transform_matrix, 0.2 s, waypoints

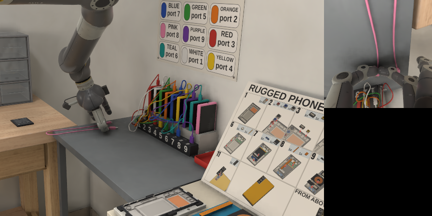R 683 63 9, 36 -16 -92, 65 75 12, 0, tips 0 -11 158, 30 109 169, 0 8 160, -30 109 169. Base. Camera -263 -810 473, 80 53 -29, 56 -83 4
matrix: -0.669 0.651 0.358 0.683 0.644 0.749 -0.159 0.063 -0.372 0.124 -0.920 0.009; gripper: 0.000; thumb: 0.000 -0.011 0.158; index: 0.030 0.109 0.169; middle: 0.000 0.008 0.160; ring: -0.030 0.109 0.169
base: 0.000 0.000 0.000

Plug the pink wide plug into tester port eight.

matrix: -0.669 0.651 0.358 0.683 0.643 0.749 -0.159 0.063 -0.372 0.124 -0.920 0.009; gripper: 0.015; thumb: 0.000 -0.021 0.158; index: 0.030 0.123 0.158; middle: 0.000 0.018 0.160; ring: -0.030 0.123 0.158
